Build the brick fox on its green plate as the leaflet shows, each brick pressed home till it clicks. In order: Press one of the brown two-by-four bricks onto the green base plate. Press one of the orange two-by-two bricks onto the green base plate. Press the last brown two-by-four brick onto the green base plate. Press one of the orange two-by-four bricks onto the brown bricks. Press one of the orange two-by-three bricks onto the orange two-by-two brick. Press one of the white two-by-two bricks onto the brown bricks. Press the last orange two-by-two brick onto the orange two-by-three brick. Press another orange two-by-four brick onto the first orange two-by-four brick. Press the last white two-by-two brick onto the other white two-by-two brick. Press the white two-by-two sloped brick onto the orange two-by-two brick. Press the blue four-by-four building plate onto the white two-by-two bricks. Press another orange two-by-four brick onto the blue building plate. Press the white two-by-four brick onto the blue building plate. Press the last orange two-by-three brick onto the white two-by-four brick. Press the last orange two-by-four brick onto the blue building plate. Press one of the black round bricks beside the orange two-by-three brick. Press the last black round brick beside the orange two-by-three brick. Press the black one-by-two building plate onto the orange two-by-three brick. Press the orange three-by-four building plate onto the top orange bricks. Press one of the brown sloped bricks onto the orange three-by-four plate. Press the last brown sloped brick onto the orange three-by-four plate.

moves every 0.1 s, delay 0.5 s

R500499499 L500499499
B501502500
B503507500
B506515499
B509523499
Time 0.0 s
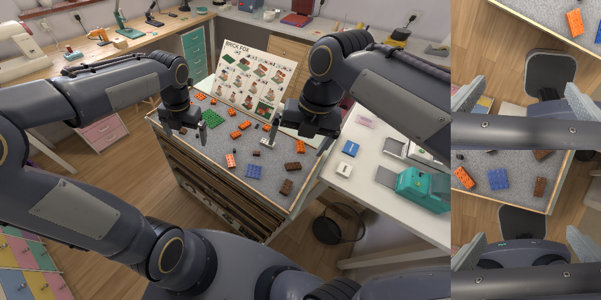C553 R543596321500600500595500470110e573537248 L466614343500600500595500470110e429538276 E518553

R498500500 B511531498
B514537498
B516543498
B519549498
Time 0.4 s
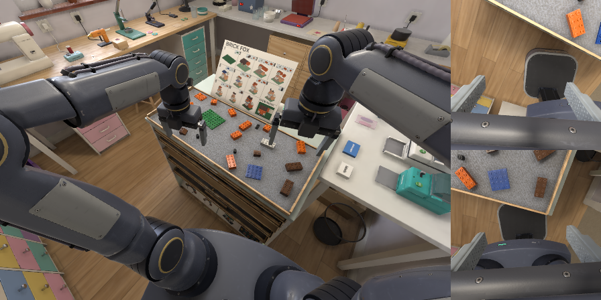C553 R542596321500600500595500470110e573537248 L466613343500600500595500470110e429538276 E518553

B521555497
B523559497
B524561497
B525564497
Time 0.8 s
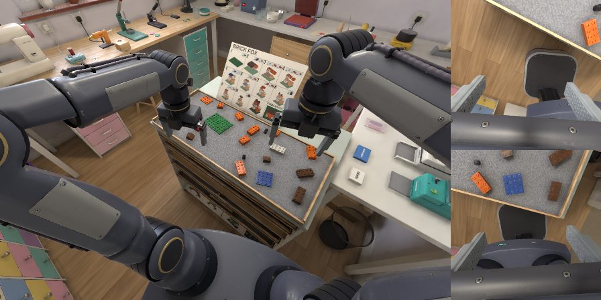C553 R543596321500600500595500470110e574537247 L466613343500600500595500470110e431538275 E518553

B525566496
B526568496
L499500499 B526568496
B526568497
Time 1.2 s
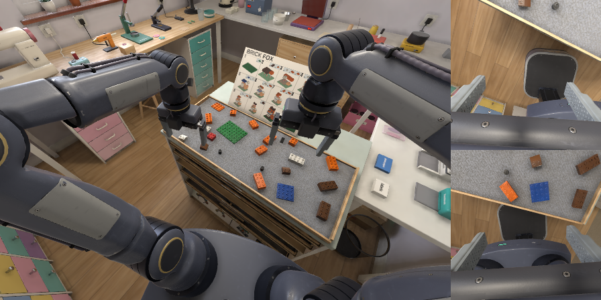C553 R543596321500600500595500470110e575537246 L466614343500600500595500470110e432538274 E518553

B525566497
B524563497
B523560497
B522557497
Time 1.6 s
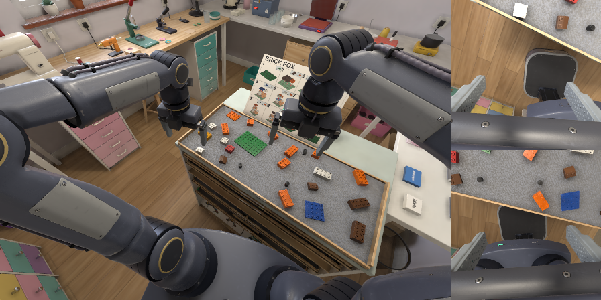C553 R543596321500600500595500470110e576537246 L466614343500600500595500470110e432538274 E518553

B520553497
B518546497
B516541498
B513534498
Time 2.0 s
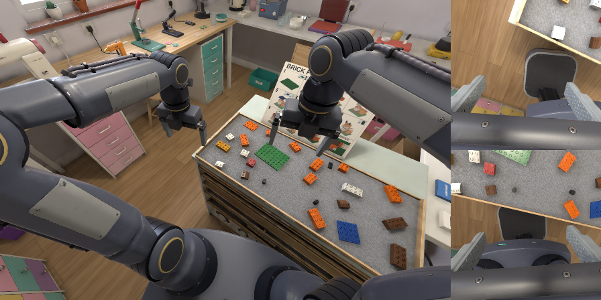C553 R543596321500600500595500470110e576537246 L467614343500600500595500470110e432538274 E518553

B510527499
B507519499
B505512500
hold
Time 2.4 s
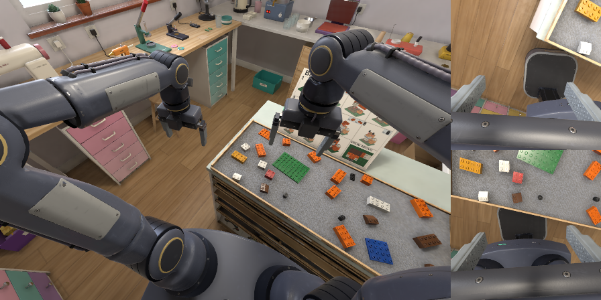C553 R543596320500600500595500470110e575537247 L467614343500600500595500470110e432538274 E518553

hold
hold
hold
hold
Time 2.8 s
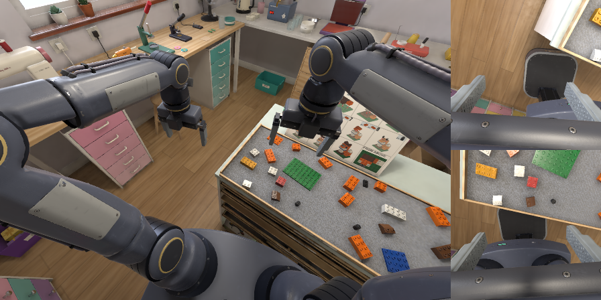C553 R543596320500600500595500470110e574537247 L467614343500600500595500470110e430538275 E518553

hold
hold
hold
E491500
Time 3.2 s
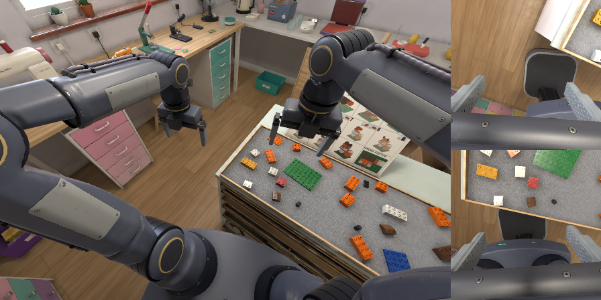C553 R543596321500600500595500470110e573537248 L466614343500600500595500470110e429538276 E518553

E468500
E435499
E402499
E376499
E362499
E360499
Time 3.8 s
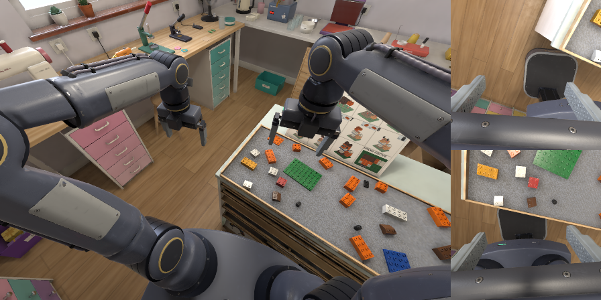C553 R542596321500600500595500470110e573537249 L466614343500600500595500470110e429538276 E517553

E373499
E399499
E436500
hold
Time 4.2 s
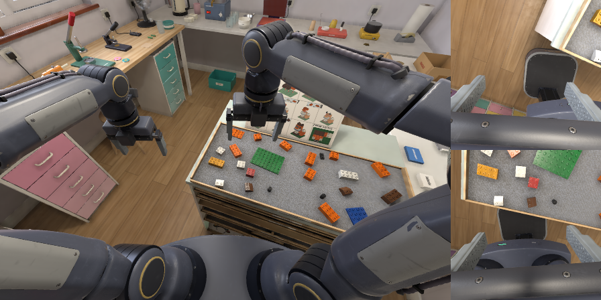C553 R509596331500600500600500504110e562537273 L430614325500600500600500504110e418538250 E498552

hold
hold
hold
hold
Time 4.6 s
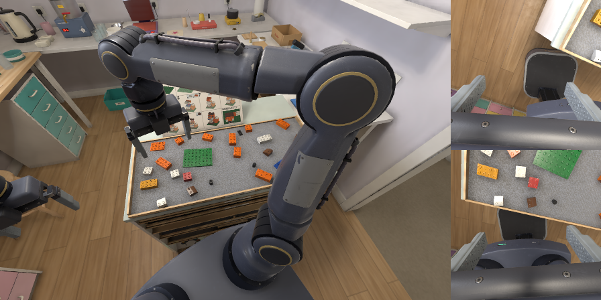C553 R455596321500600500583500556110e530537300 L390614276500600500583500556110e419539205 E466552

hold
R515505506500501500460 L501499494
R530512513500501500460 L500499487
R544518519500502500460 L501499479
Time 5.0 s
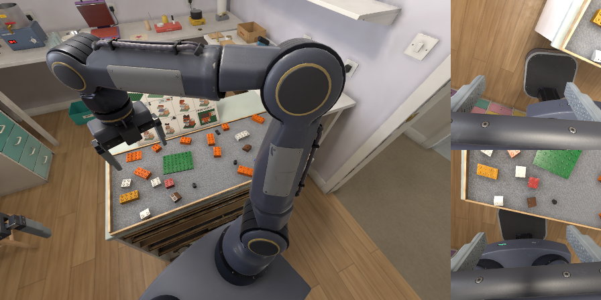C553 R444596316500600500576500565110e522537303 L385614263500600500576500565110e423539196 E460552

R552522523500502500500 L501499475
R557524526500503500460 L500500477
R557523526500503500463 L500500484
R558524526500503500500 L500500491
R556524525501502500500
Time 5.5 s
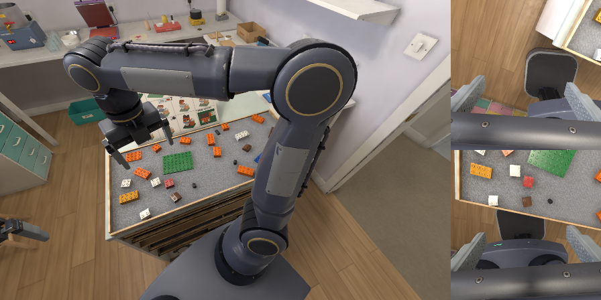C553 R450599319500600500577500564110e527537303 L385614260500600500576500565110e424539194 E460552

R557524526501502499500
R557523526500503499500
R556524525500503500500
R557524526501503500500
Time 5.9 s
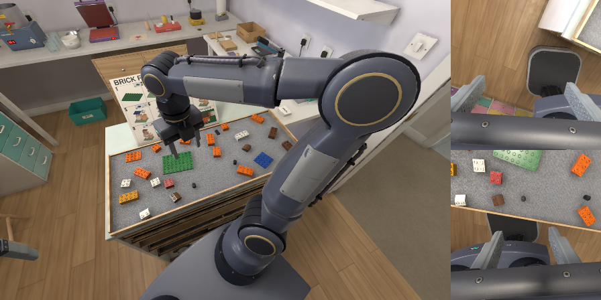C553 R473609329500600499579500561054e543538298 L385614252500600500576500565110e428539189 E460552

R557524526
R556523526500502499500
R555523526500503499500
R557524527501503499500
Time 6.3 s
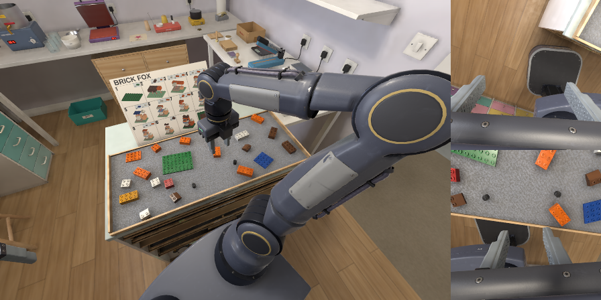C553 R496619340500600499581500558046e554541291 L385614251500600500576500565110e429539189 E460552

R556524526501503500500
R556524526501503500500
R557524527501503499500
R556523527501502499500
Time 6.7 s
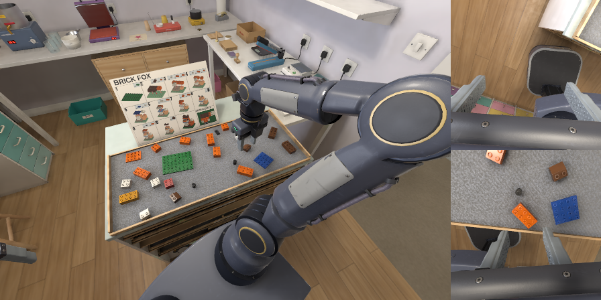C553 R520630351499600499583501556046e554540288 L385614251500600500576500565110e429539189 E460552

R556523527500502499500
R553523526500502499500
R543519521501502500500
R530513514
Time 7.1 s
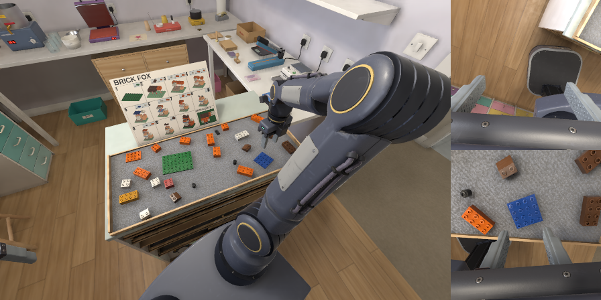C553 R543640362499600500586501552046e545539297 L385614251500600500576500565110e429539189 E460552

R514506507
R503501502
hold
hold
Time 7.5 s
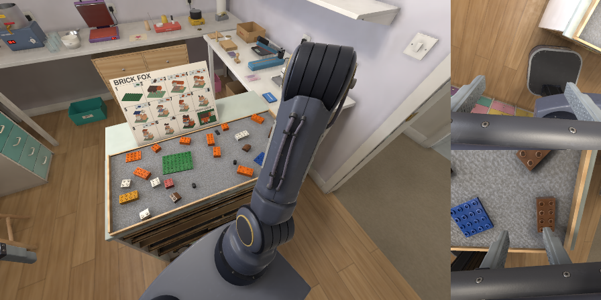C553 R567650373500600499587500549046e535545319 L385614251500600500576500565110e429539188 E460552

hold
hold
R500498499 L500499498
hold
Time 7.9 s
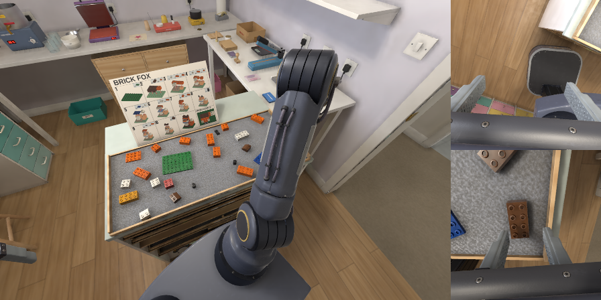C553 R575654377500600500588500548046e536549327 L385614251500600500576500565110e429539188 E460552

R500498498 L500499498
hold
hold
hold
R496508500500501500500
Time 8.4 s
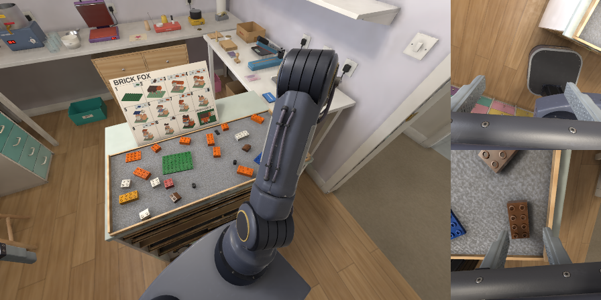C553 R575653377500600500588500548046e536549326 L385614251500600500576500565110e429539188 E460552

R492517500
R491522500
R494522500e495509514
R497518499
R499513499500500500460
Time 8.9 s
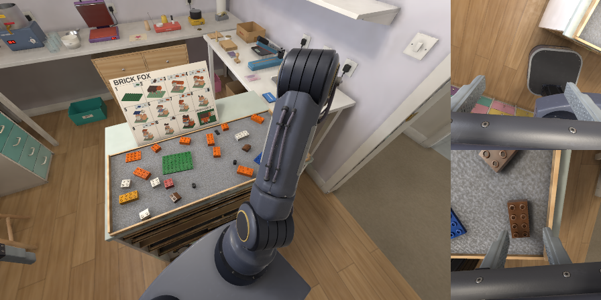C553 R574653376500600500588500548046e536549326 L385614251500600500576500565110e429539188 E460552

R501506499500500500460
R500503499500500500460
hold
R500499499500500500468
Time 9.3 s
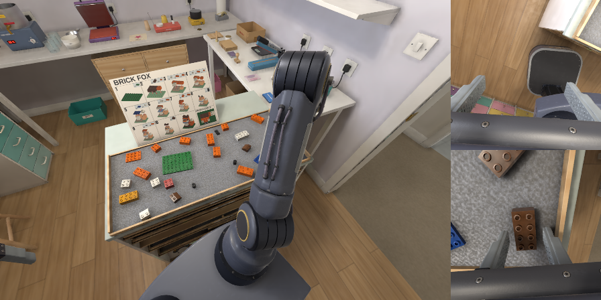C553 R571662377500600500588500547046e534552330 L385614251500600500576500565110e429539188 E460552

hold
hold
hold
hold
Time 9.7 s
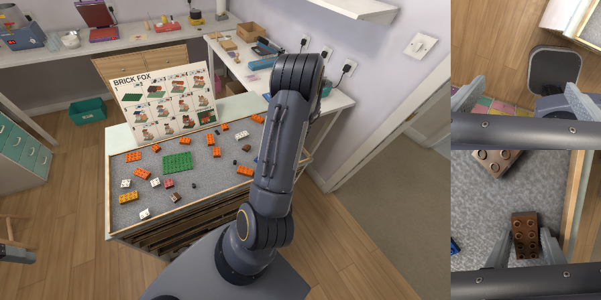C553 R571666377500600500588500547032e534554333 L385614251500600500576500565110e429539188 E460552

R500493499
R498485499
R487474497500501500500
R472468494500502500500
R454473491500502500500
R440482489500503500500
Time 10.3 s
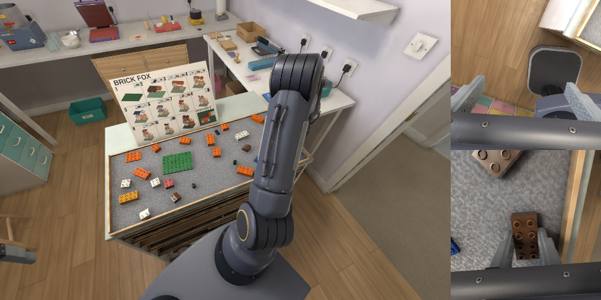C553 R571666377500600500588500547030e534554333 L385614251500600500576500565110e429539188 E460552

R432490488500504500500
R432495488500504500500
R432498489500504500500
R433500488499504501500
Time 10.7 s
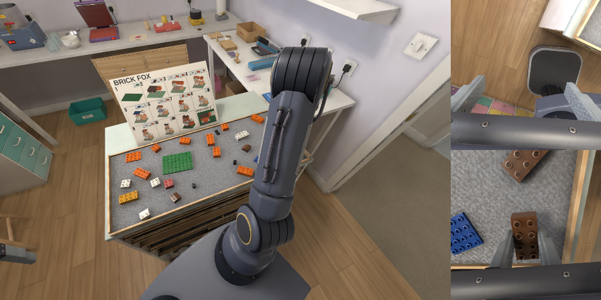C553 R563655376500600500589500546030e532548326 L385614251500600500576500565110e429539188 E460552

R431500488500504501500e477497494
R431500488500504501500
R431500488500504501500
R432500488500504500500
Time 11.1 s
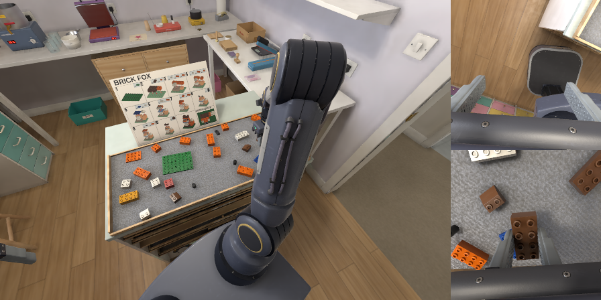C553 R535651371501600500591499541030e529541314 L385614251500600500576500565110e429539188 E460552

R432500488500504500500
R432500488500504501500
R431500488500504501500
R432501488500503501500
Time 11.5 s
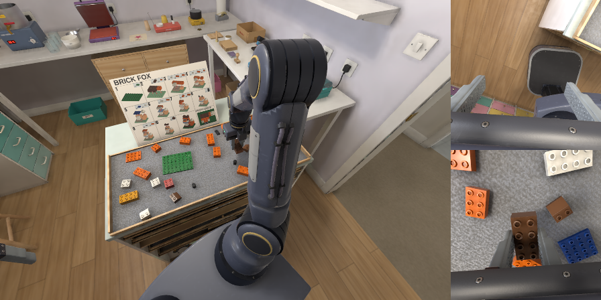C553 R506652367500600500593500536030e520539311 L385614251500600500576500565110e429539188 E460552

R435506489500503501500e456514494
R438511489500503501500
R455516492500503501500
R473518495 L501499499
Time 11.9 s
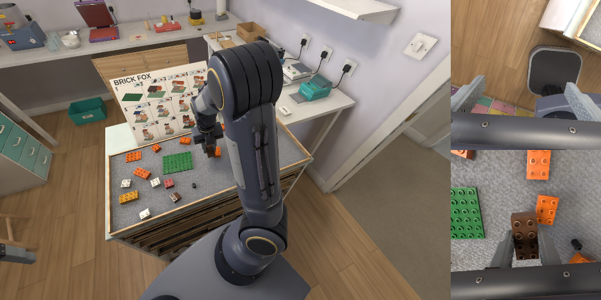C553 R477652362501600500595499530030e505541309 L385614251500600500576500565110e429539188 E460552

R490512499500501501500
hold
hold
hold
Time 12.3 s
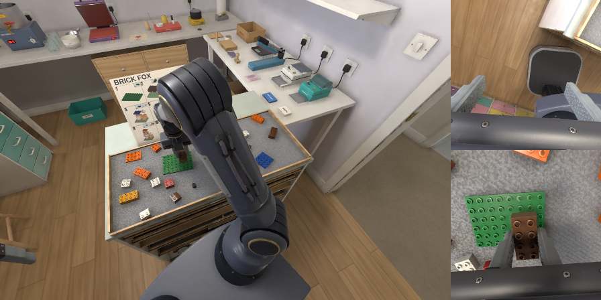C553 R450655357501600500597500526030e487546307 L385614251500600500576500565110e429539188 E460552

R501499499
hold
R501503500
R501510500
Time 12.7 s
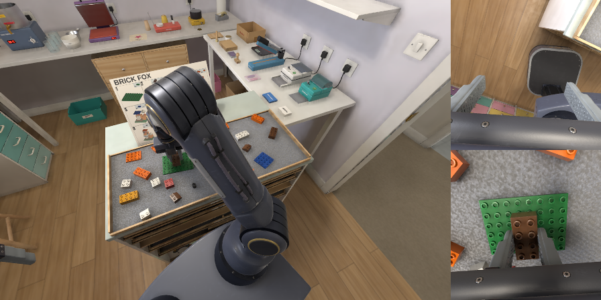C553 R446660357500600500597500524030e480550308 L385614251500600500576500565110e429539188 E460552

R501512500500501500500
R501507501
hold
R499501501
R499501500
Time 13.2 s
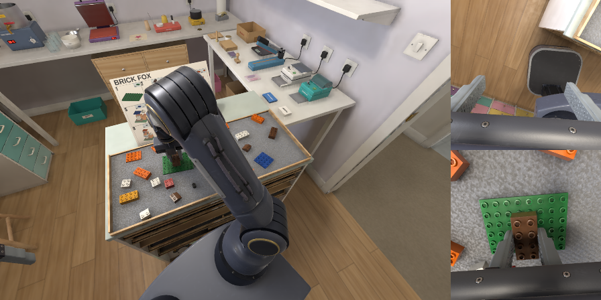C553 R446660357500600500597500524030e480550308 L385614251500600500576500565110e429539188 E460552

R499501498
R500503498
R501506498
R502510498
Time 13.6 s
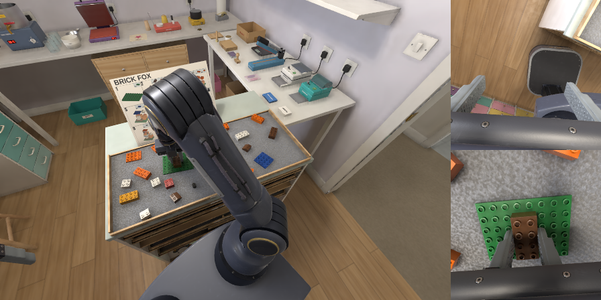C553 R446663357500600500597500523030e479552309 L385614251500600500576500565110e429539188 E460552

R501514499
R501515499
hold
hold
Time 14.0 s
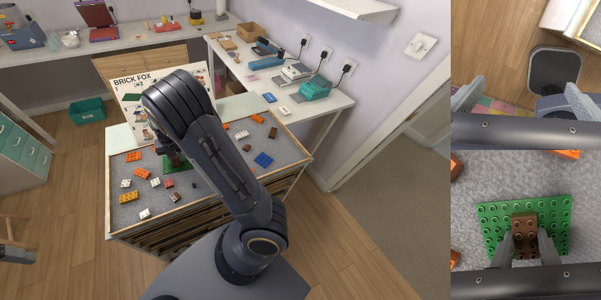C553 R445663357500600500597500523030e478552309 L385614251500600500576500565110e429539188 E460552

hold
R501506499
R501500499500500500511
R501499499
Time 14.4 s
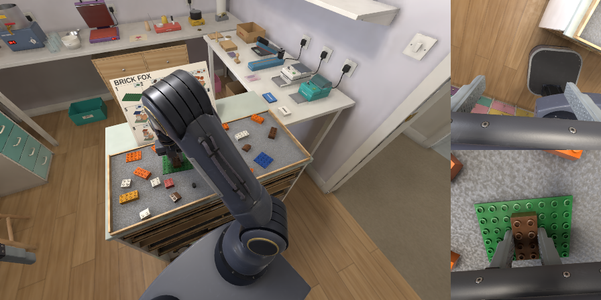C552 R445664358500600500597500523030e478553311 L385614251500600500576500565110e429539189 E460552

hold
hold
hold
hold
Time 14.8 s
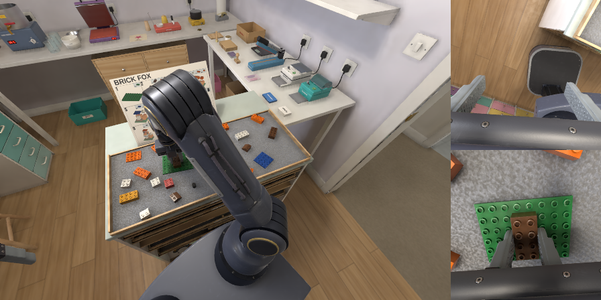C553 R445664357500600500597500523030e478552310 L385614251500600500576500565110e429539188 E460552

R501497499
R501487499
R500475500500499500500
R495467504500496500500
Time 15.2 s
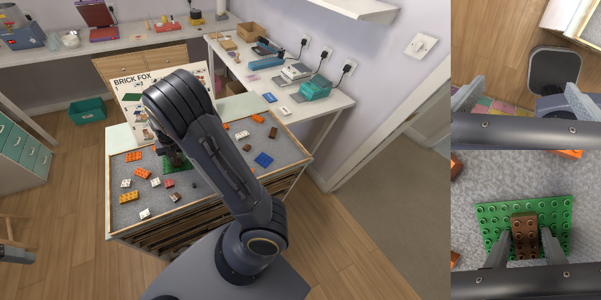C553 R446664357500600500597500523041e478552309 L385613251500600500576500565110e429539188 E460552

R488467509500491500503
R474478519500481500500
R461491528500472500500
R455503532500468500500
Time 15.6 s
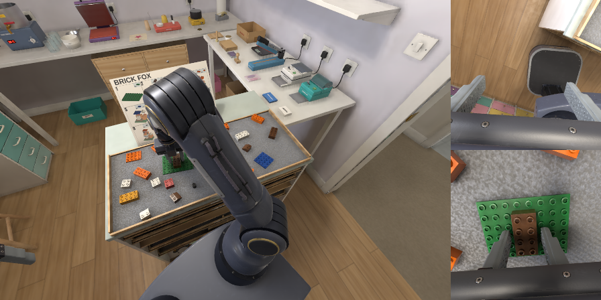C553 R446661357500600500597500523041e479551308 L385614251500600500576500565110e430539188 E460552

R457508530500469500500
R467509523500475500500
R478507516500483501500
R489503508501491501500
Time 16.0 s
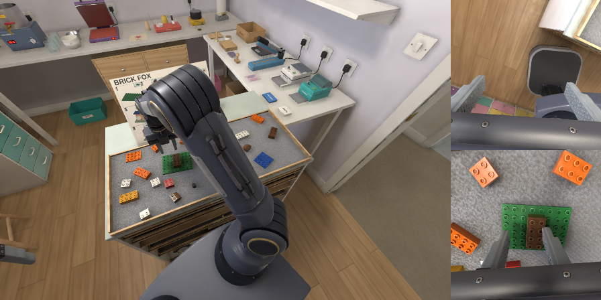C553 R437649363500600500590500543044e481550309 L385614251500600500576500565110e429539188 E460552

hold
R500499499
hold
hold
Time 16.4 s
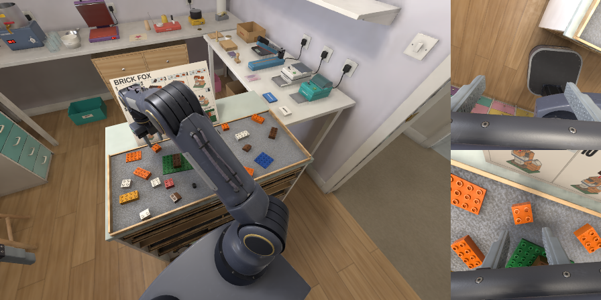C553 R421653374501600499567500575044e472564320 L385614250500600500576500565110e430539188 E460552

hold
R501500500
hold
R502500500
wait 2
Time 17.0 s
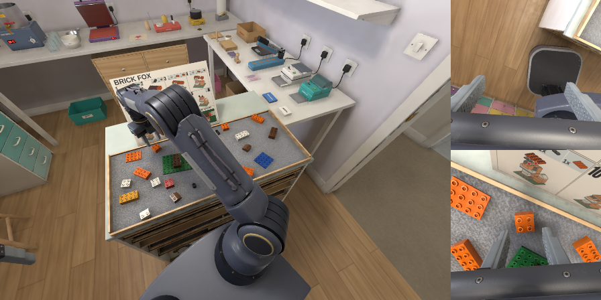C553 R419653375500600500563500578044e470567322 L385614250500600500576500565110e430539188 E460552

hold
R500508499
R499517499e492509501
R499522499
R500521500500500500500
R501518499
R501513500500500500460
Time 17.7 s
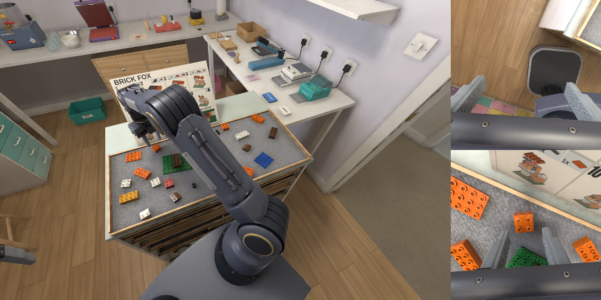C553 R419653375500600500563500578044e471567322 L385614250500600500576500565110e430539188 E460552

R501508500500500500460
R501504500500500500460
R501500499500500500464
hold
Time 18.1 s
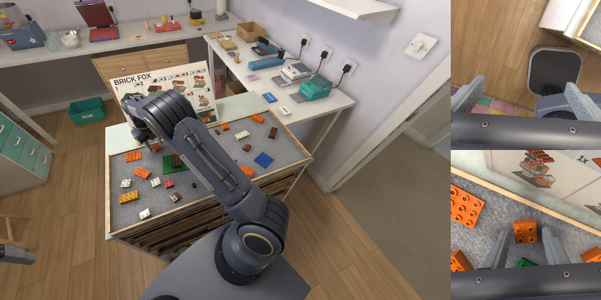C553 R419663375500600500563500578044e468570323 L385614250500600500576500565110e430539188 E460552

hold
hold
hold
R501493500
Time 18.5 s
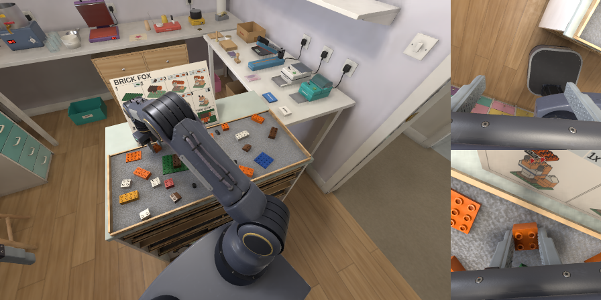C553 R419666375500600500563500578031e467572324 L385614250500600500576500565110e430539188 E460552

R502485499500499501500
R508476497500494501500
R517473494500488500500
R530476490500479500500
R539485485500471500500
R544492484500467499500
R545496484500467499500
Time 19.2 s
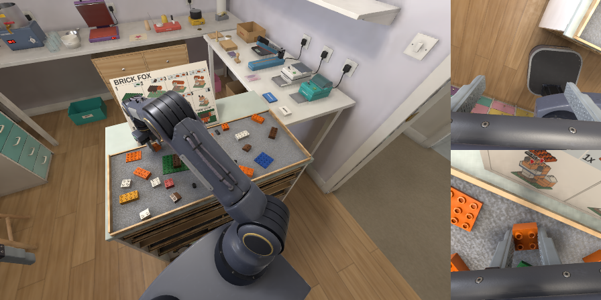C553 R419663375500600500562500578030e468570323 L385614250500600500576500565110e430539188 E460552

R544500484500468500500
R541502485500469500500
R531505488500476499500e521490498
R520506492500485499500e510495499
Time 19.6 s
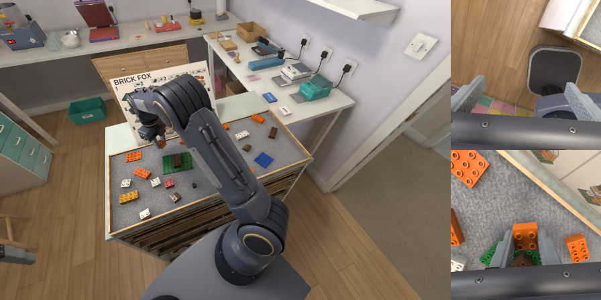C553 R430654371499600500537500593030e479559321 L385614250500600500576500565110e430539188 E460552

R510504496500493500500e504498501
Re501500501
hold
R501499500500500500500
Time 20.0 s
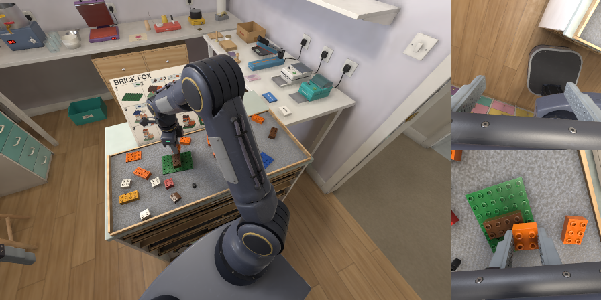C553 R448654365500600500491500600030e494549320 L385613251500600500576500565110e429539188 E460552

hold
R501501500
R500509499
R499518499
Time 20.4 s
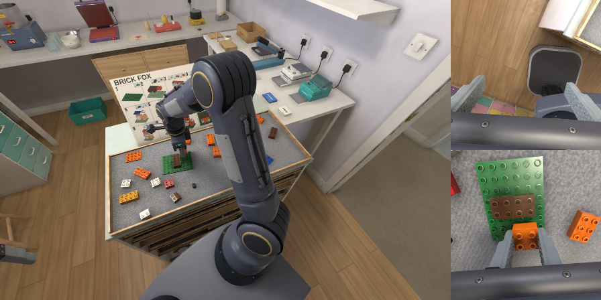C553 R453656363500600500477500597030e497548320 L385614251500600500576500565110e429539188 E460552

R499519499
R499514499
R499508499
R499503499
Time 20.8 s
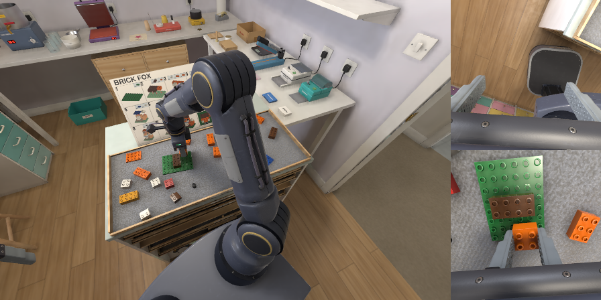C553 R453656363500600500476500597030e497548320 L385614251500600500576500565110e429539188 E460552

R500501499
R501501499
R501501500
R501502501
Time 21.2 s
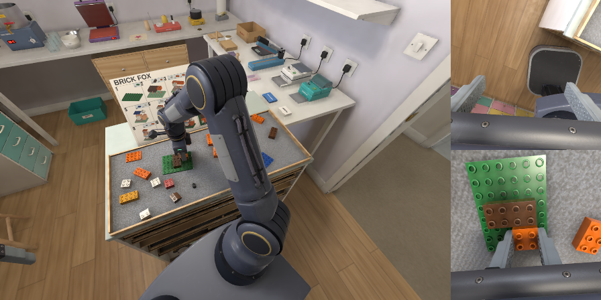C553 R452663363500600500477500597030e494551322 L385614251500600500576500565110e429539188 E460552

R500504500
R500506500
R500508499
R501509499
hold
R501510500
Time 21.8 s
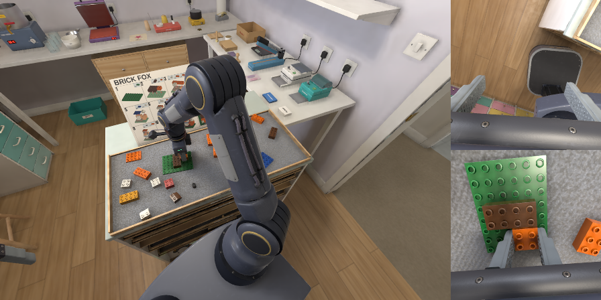C553 R452663363500600500477500597030e493551323 L385614251500600500576500565110e429539188 E460552

hold
hold
R501504500
R501500499500500500511
